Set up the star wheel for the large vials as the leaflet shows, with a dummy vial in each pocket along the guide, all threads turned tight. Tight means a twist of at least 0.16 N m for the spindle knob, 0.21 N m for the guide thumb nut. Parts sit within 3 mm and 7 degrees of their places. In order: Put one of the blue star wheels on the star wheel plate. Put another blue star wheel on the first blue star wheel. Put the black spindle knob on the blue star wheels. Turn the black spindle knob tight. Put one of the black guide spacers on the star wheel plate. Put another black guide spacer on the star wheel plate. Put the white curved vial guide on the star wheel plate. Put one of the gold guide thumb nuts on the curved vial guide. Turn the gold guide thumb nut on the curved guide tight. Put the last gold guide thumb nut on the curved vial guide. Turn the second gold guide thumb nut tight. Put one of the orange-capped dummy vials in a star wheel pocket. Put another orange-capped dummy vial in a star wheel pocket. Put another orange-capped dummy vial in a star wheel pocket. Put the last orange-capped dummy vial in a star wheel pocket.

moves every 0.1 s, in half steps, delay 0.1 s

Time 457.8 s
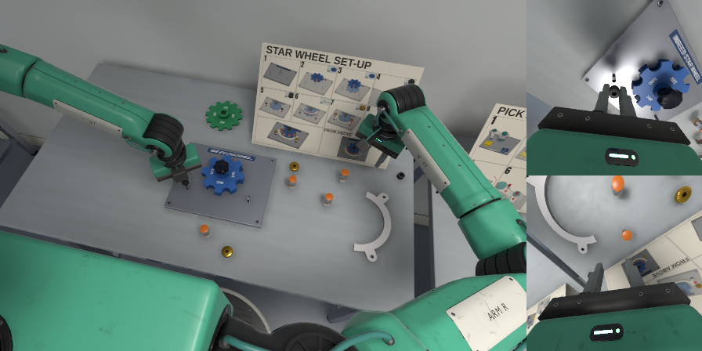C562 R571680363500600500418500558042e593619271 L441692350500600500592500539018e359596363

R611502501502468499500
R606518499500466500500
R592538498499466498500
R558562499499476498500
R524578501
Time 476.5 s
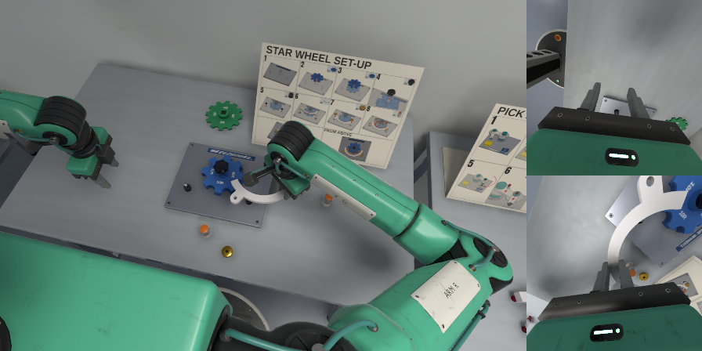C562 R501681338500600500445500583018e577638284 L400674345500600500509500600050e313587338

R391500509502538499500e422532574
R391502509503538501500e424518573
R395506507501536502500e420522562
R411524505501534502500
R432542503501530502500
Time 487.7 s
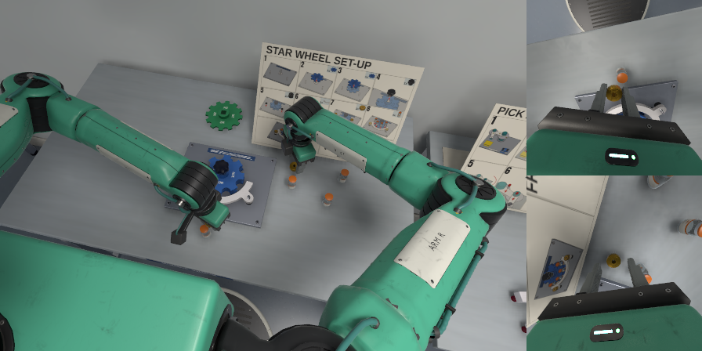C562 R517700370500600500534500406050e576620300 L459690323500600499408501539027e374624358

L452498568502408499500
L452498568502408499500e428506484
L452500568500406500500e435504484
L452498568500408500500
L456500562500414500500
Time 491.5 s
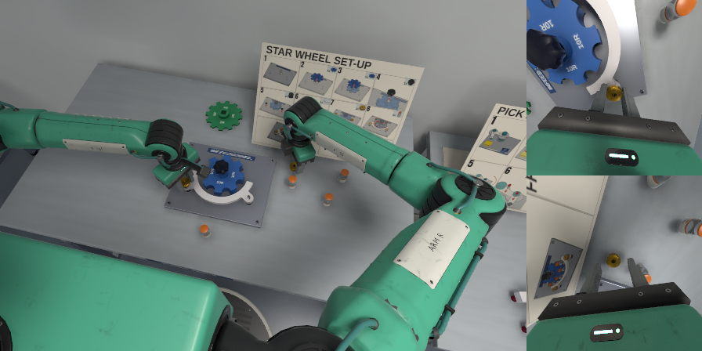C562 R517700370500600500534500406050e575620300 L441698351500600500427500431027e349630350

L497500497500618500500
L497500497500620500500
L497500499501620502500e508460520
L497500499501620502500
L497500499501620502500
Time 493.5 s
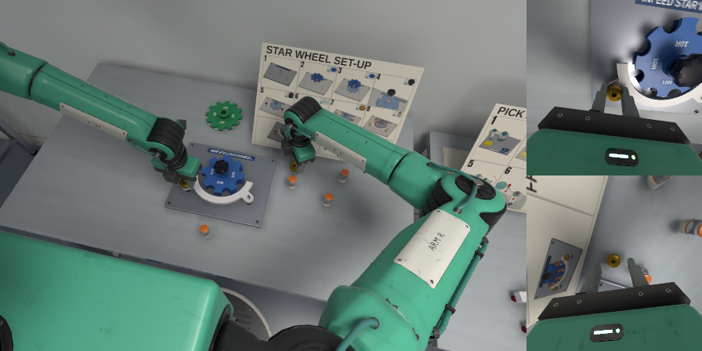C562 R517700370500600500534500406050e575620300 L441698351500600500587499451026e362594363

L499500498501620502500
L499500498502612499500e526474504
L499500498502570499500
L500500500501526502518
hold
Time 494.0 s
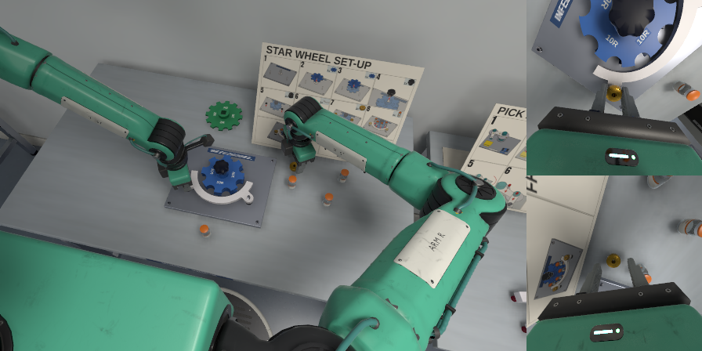C562 R517700370500600500534500406050e575620300 L441698351500600499530500405038e367589364

hold
R499498498
L498498496
hold
hold
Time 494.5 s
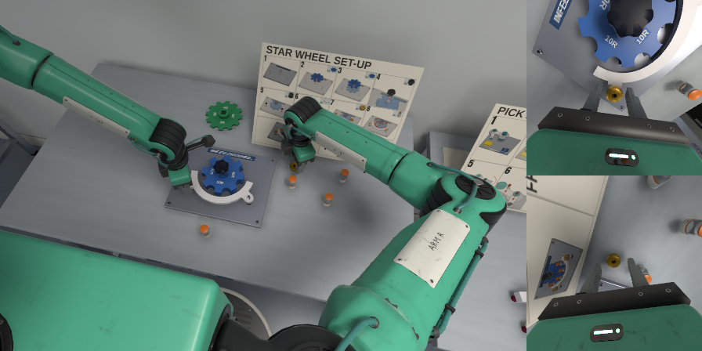C562 R517700370500600500534500406050e576620300 L441698351500600500530500405044e367589365

hold
L497498497502452499500
L496498495501402497500
L498498494499382498500
L498498496500382500500
L499498498500380500500e485526495
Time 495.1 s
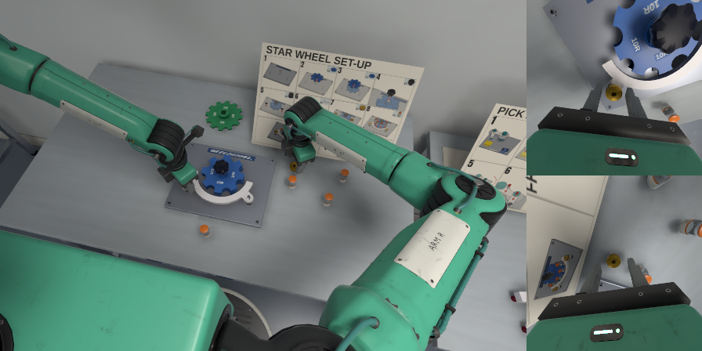C562 R517700370500600500534500406050e576620300 L441698351500600500583500444044e362595363

L499498498502380499500
L499498498502380499500
L499500498499382498500
L499500498499382498500
L497498499502380499500e488528492
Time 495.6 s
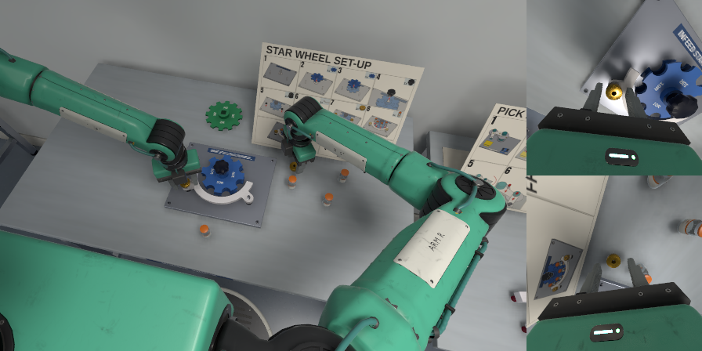C562 R517700370500600500534500406050e576620300 L441698351500600499587500549044e357603361

L499498498502380499500
L502498499502382499500
L499500498500382500500
L497498499499380498500e489528489
L497498499502380499500
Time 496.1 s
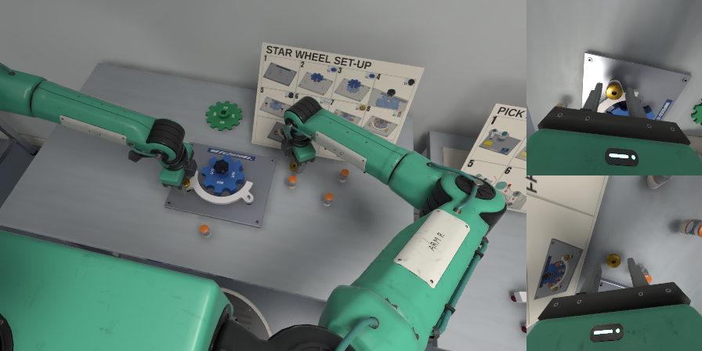C562 R517700370500600500534500406050e576620300 L441698351500600500496500600044e354611359

L499498498502380499500
L499498498500380500500
L497498499500380500500
L497498499502382499500e492532486
L499498498502382499500
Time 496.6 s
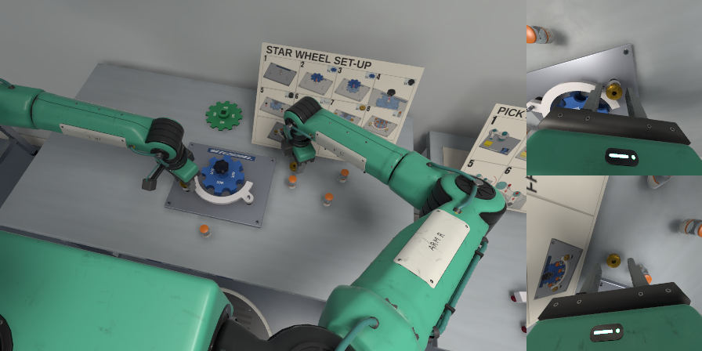C562 R517700370500600500534500406050e575620300 L440698351500600500409500542044e350620355

L501498497500380500500
L499500498500380500500e496532484
L499498498502380499500
L499498498502390499500
L498500496500430500500
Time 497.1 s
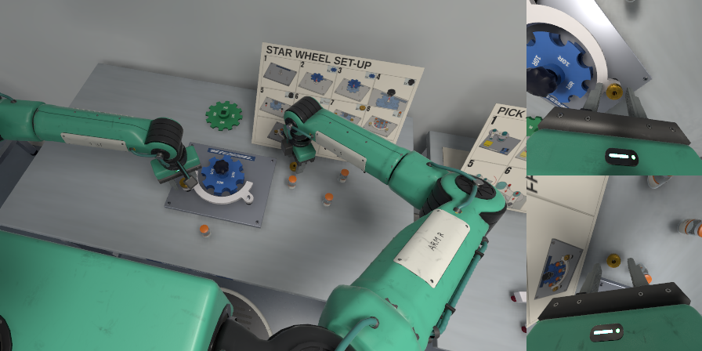C562 R517700370500600500534500406050e575620300 L441697351500600500421500439044e349629350

L499498498500474500460
L499498498500496500460
L499498498500500500460
L499500498500500500472
hold
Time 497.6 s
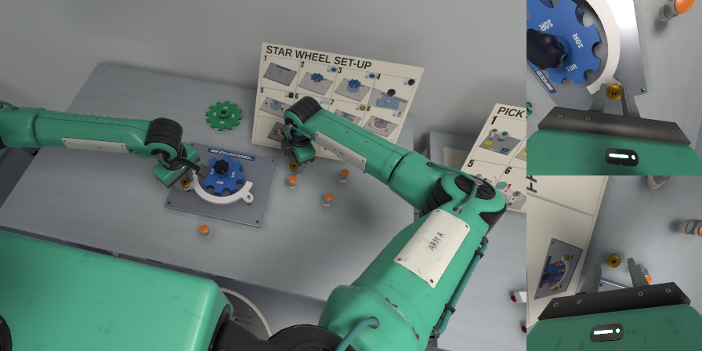C562 R517700370500600500534500406050e575620300 L440697351500600500436500423027e348630349

hold
L499500498500550500500
L500500500500598500500e506466519
L500500500500618500500
L500500500500618500500
L502500499500618500500e512464519
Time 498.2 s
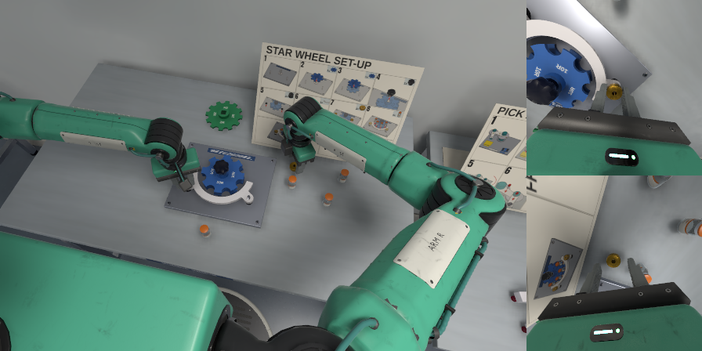C562 R517700370500600500534500406050e575620300 L441697351500600500400500491027e350623353

L502500499500620500500
L501500497500620500500
L501500497500620500500
L501500497500620500500e516464517
L501500497500620500500
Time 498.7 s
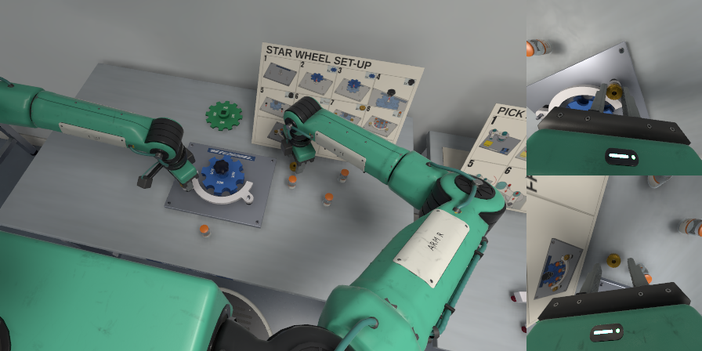C562 R517700370500600500534500406050e575620300 L441697351500600500447500585027e352614357

L501500497500618500500
L501500497500620500500
L501500497500620500500e518468512
L501500497500620500500
L500500496500620500500
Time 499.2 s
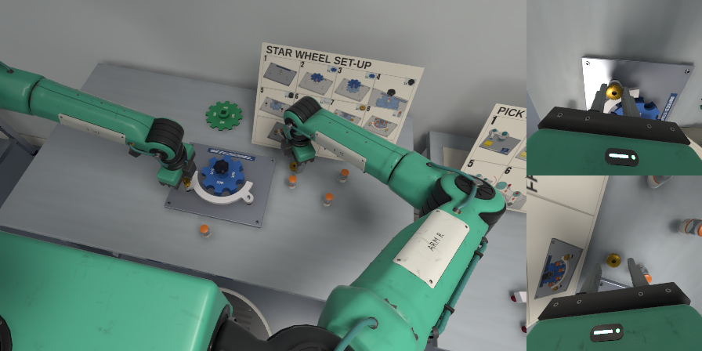C562 R517700370500600500534500406050e575620300 L441697351500600500552500586027e356606361

L500500496500618500500e522468510
L500500496500618500500
L500500496500620500500
L498500496500620500500
L498500496500620500500e523468508
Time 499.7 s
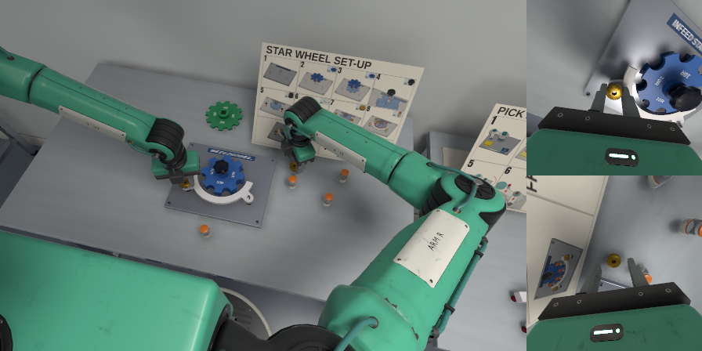C562 R517700370500600500534500406050e576620300 L441698351500600500600500493027e360597363

L498500496501620502500
L498500496501620502500
L498500496500620500500
L498500496500612500500
L498500496501570502500e517482504
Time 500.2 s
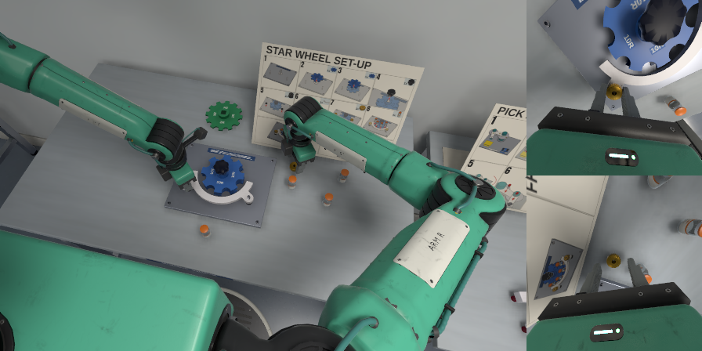C562 R517700370500600500534500406050e576620300 L441698351501600500541500409027e365590364

L498500496501526502517
hold
L499500498500500500500
hold
hold
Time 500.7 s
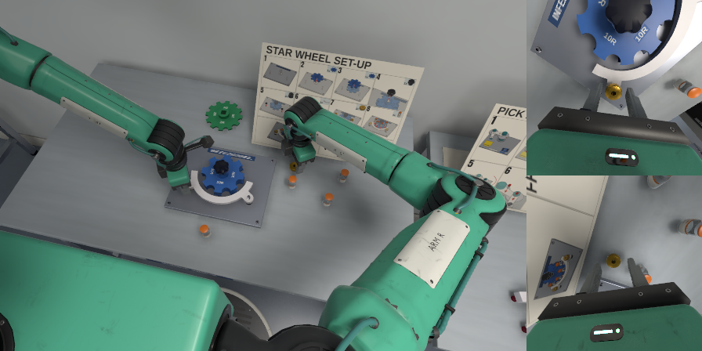C562 R517700370500600500534500406050e576620300 L440698351500600500530500405044e366589364

hold
L499498498502452499500
L499498498502402499500
L499498498500382500500
L500498500499380498500e485526495
L499500498499380498500
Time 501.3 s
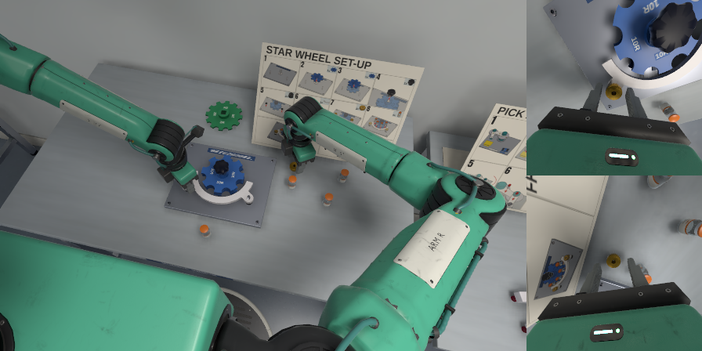C562 R517700370500600500534500406050e576620300 L441698351500600500583500444044e362594364

L499498498502382499500
L499500498500380500500
L499498498500380500500
L499500498502382499500e486530493
L499500498502382499500
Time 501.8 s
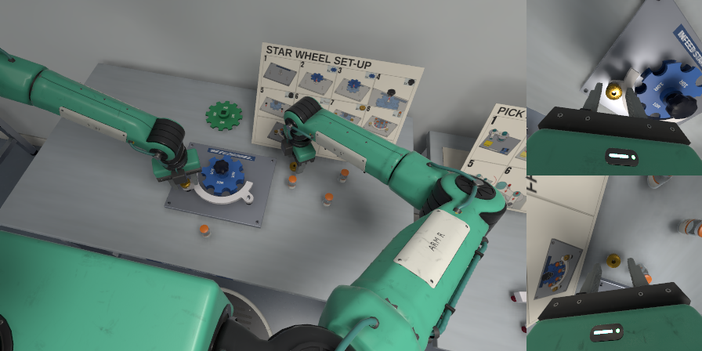C562 R517700370500600500534500406050e576620300 L441698351500600500587500549044e358602362

L499498498501380497500
L499498498499380498500e487530490
L497498499500380500500
L499498498500380500500
L499500498502382499500
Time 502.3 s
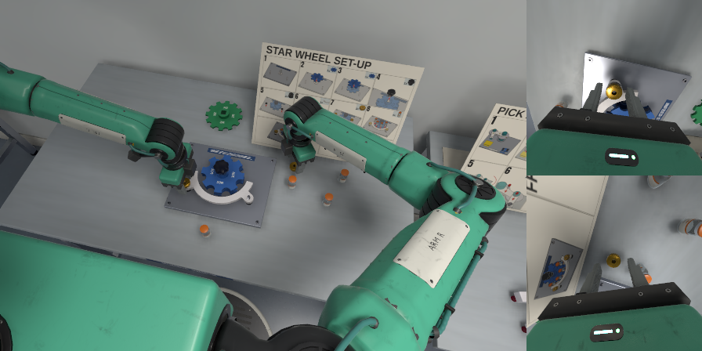C562 R517700370500600500534500406050e576620300 L441698351500600500496500600044e354611359

L499500498502382499500e491532489
L499500498500380500500
L499498498500380500500
L499498498502382499500
L499498498502380499500e492532486
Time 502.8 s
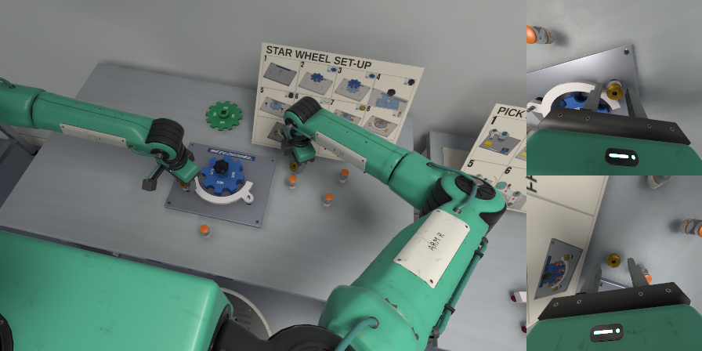C562 R517700370500600500534500406050e576620300 L441698351500600500409500542044e351620355

L499500498500380500500
L499500498500382500500
L499500498500382500500e495534483
L499498498502388499500
L499498498502428499500
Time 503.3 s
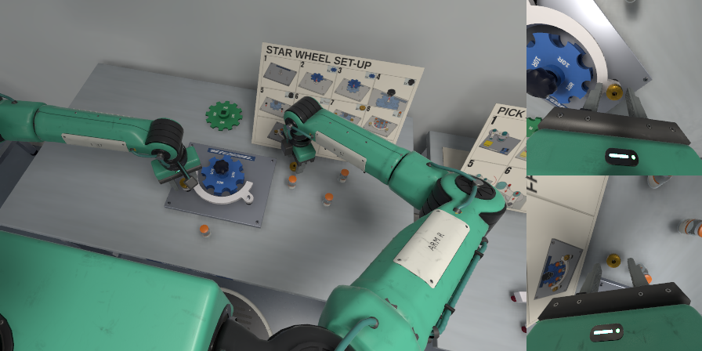C562 R517700370500600500534500406050e575620300 L441698351500600500421500439044e349629350

L498500496500474500460
L497498499500496500460
L499498498500502500460
L499498498500502500472
hold
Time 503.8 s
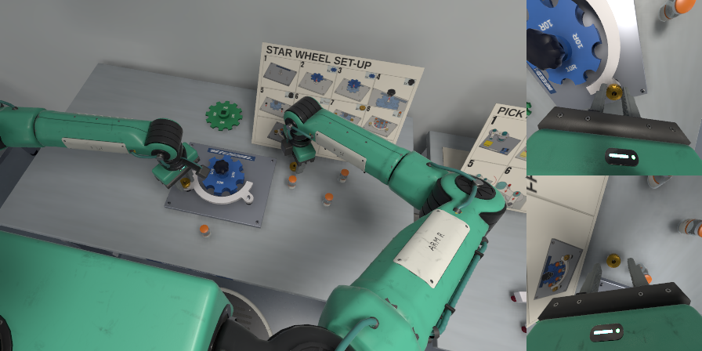C562 R517700370500600500534500406050e575620300 L441698351500600500436500423028e349630350

hold
L499498498500548500500
L499498498500598500500e508468518
L499498498500618500500
L499498498500618500500
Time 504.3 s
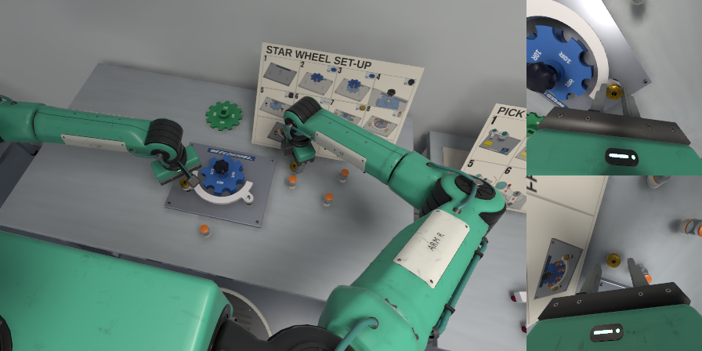C562 R517700370500600500534500406050e575620300 L441698351500600500405500470028e349625352

L499498498500620500500e512462519
L499498498500620500500
L499498498501620502500
L499498498501618502500
L499498498500618500500e515464515
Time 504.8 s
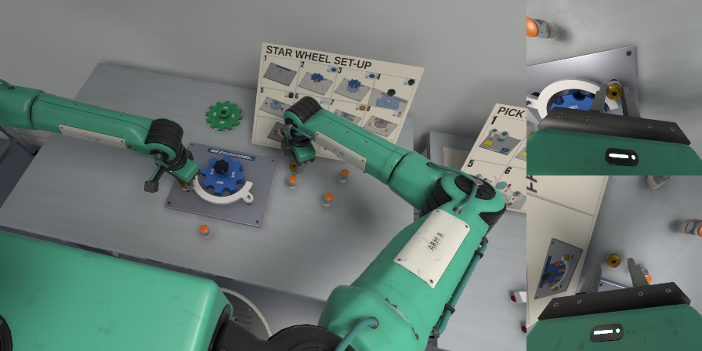C562 R517700370500600500534500406050e575620300 L441698351500600500430500571028e352616357

L499498498500620500500
L499498498501620502500
L499498498501620502500
L499498498500620500500e518468512
L501498497500620500500
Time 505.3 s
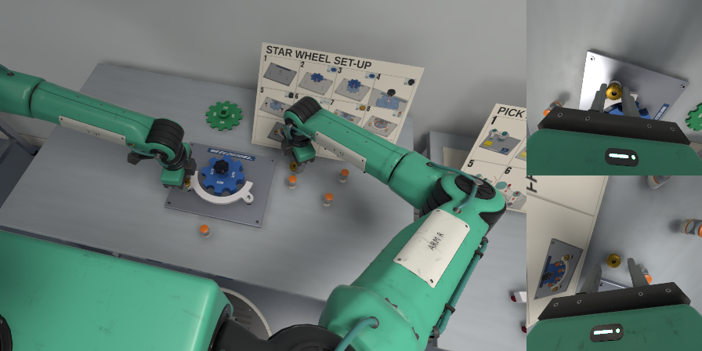C562 R517700370500600500534500406050e575620300 L441698351500600500532500595028e355607360

L499498498500620500500e520466511
L499498498500618500500
L499498498501618502500
L499498498501620502500e519468509
L499498498500620500500
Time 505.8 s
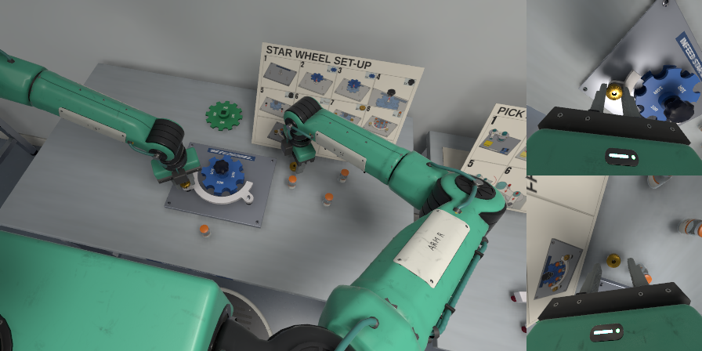C562 R517700370500600500534500406050e575620300 L441698351500600500599500515028e359599362

L499498498500620500500
L499498498501620502500e525470507
L499498498501620502500
L499498498501620502500
L499498498501612502500
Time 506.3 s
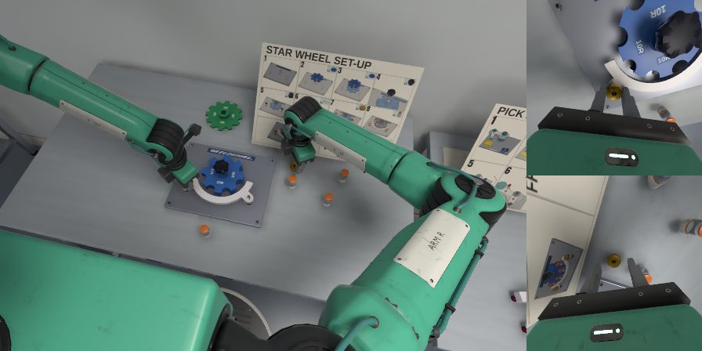C562 R517700370500600500534500406050e575620300 L441698351501600500558499419028e364591364

L499498498501570502500e517482504
L499498498501526502516
hold
hold
hold
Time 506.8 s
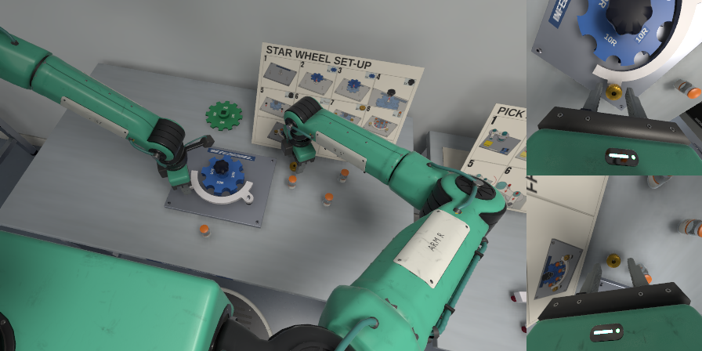C562 R517700370500600500534500406050e576620300 L441698351500600500530500405044e366589364

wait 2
L499500498500452500500
L499500498502402499500
L499498498501382497500e481528495
L497498499499380498500
L497500499500380500500
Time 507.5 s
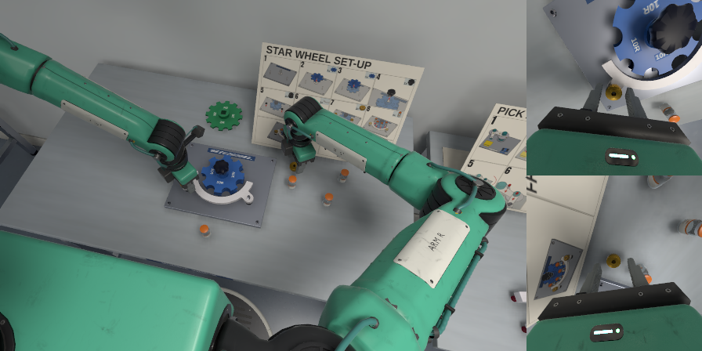C562 R517700370500600500534500406050e575620300 L441698351500600500583500444044e362594364

L499500498500380500500
L499498498502382499500e484530494
L499498498502380499500
L499498498502380499500
L499500498499380498500e485532491
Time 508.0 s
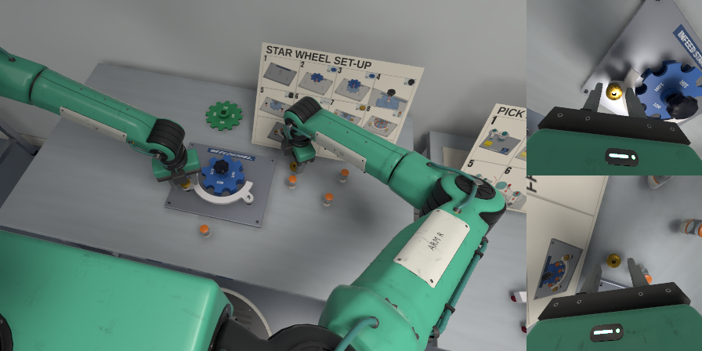C562 R517700370500600500534500406050e576620300 L441698351500600500587500549044e358603362

L499500498499382498500
L499498498502382499500
L499498498502382499500e487530490
L499498498502380499500
L499498498500380500500
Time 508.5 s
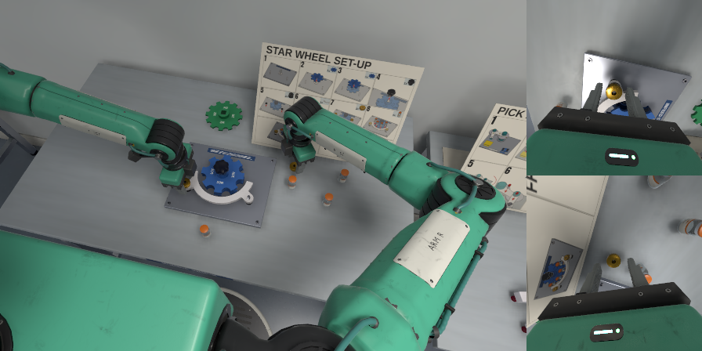C562 R517700370500600500534500406050e576620300 L441698351500600500496500600044e354611359

L499500498500382500500
L499500498502382499500e491530489
L499500498502380499500
L499498498502380499500
L498498496500380500500
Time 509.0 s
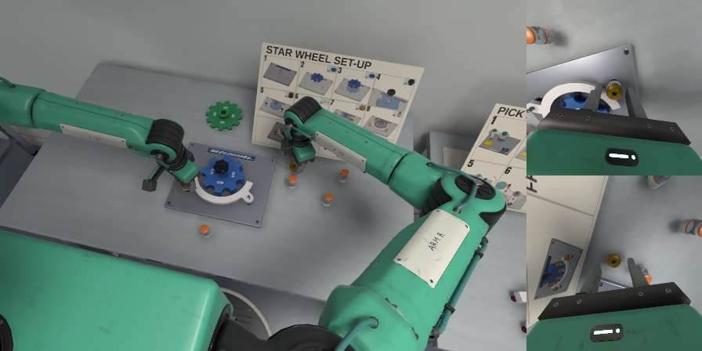C562 R517700370500600500534500406050e576620300 L441698351500600500409500542044e351620355

L499498498500382500500e492532486
L499500498500382500500
L499500498502380499500
L499500498502388499500e495532483
L499498498500430500500
